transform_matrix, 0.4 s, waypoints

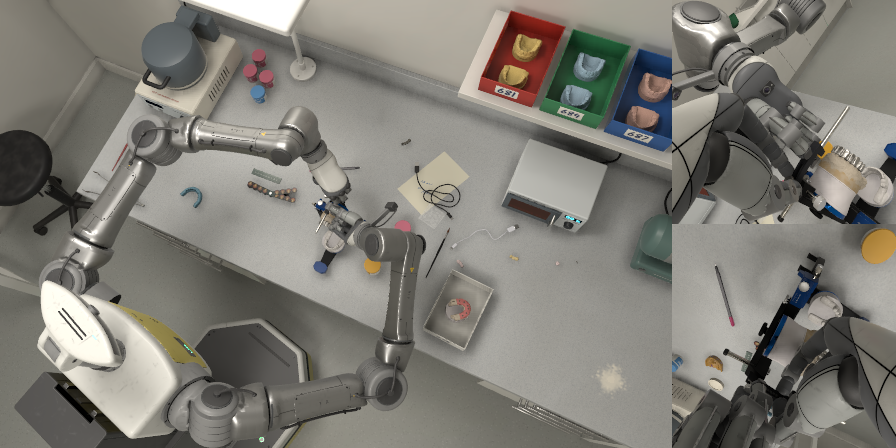R 622 -106 266, 0 100 -5, 0 -5 -100, 0, tips 18 41 122, 21 60 124, 7 49 67, -11 47 60. L 654 -103 279, 4 0 -100, 26 97 1, 0, tips 17 -39 134, 17 -60 135, 6 -48 75, -11 -44 66. Base. Camera 359 -541 1599, 17 28 -95, 61 -78 -12
right matrix: 1.000 0.000 0.005 0.622 -0.005 -0.051 0.999 -0.106 0.001 -0.999 -0.051 0.266; gripper: 0.000; thumb: 0.018 0.041 0.122; index: 0.021 0.060 0.124; middle: 0.007 0.049 0.067; ring: -0.011 0.047 0.060
left matrix: -0.965 0.259 0.037 0.654 0.260 0.966 0.001 -0.103 -0.035 0.011 -0.999 0.279; gripper: 0.000; thumb: 0.017 -0.039 0.134; index: 0.017 -0.060 0.135; middle: 0.006 -0.048 0.075; ring: -0.011 -0.044 0.066
base: 0.000 0.000 0.000

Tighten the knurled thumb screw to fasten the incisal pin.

right matrix: 1.000 0.005 0.004 0.622 -0.004 -0.054 0.999 -0.106 0.005 -0.999 -0.054 0.265; thumb: 0.028 0.060 0.113; index: 0.022 0.043 0.114
left matrix: -0.979 0.203 0.033 0.655 0.203 0.979 0.009 -0.102 -0.030 0.016 -0.999 0.280; gripper: 0.001; thumb: 0.017 -0.038 0.134; index: 0.017 -0.063 0.136; middle: 0.006 -0.048 0.077; ring: -0.011 -0.044 0.068
